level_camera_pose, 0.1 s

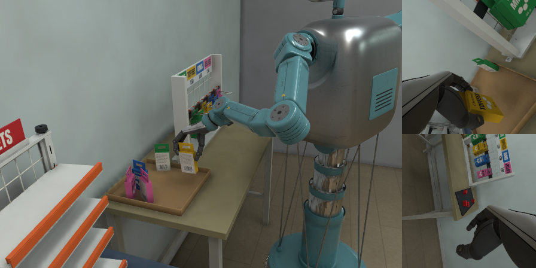R 618 551 1771, -6 85 52, -100 -4 -5, 24, tips 15 20 124, 15 74 126, 6 43 74. L -67 559 1090, -26 94 -22, 89 14 -44, 56, tips 15 -11 124, 24 -81 125, 7 -82 125. Base. Camera 703, -1 40 91, 100 4 0
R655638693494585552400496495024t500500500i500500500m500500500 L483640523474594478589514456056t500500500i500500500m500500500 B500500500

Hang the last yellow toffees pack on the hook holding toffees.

R654638693t501500500 L489643530468593484580518442041t500494500i500502500m500502499
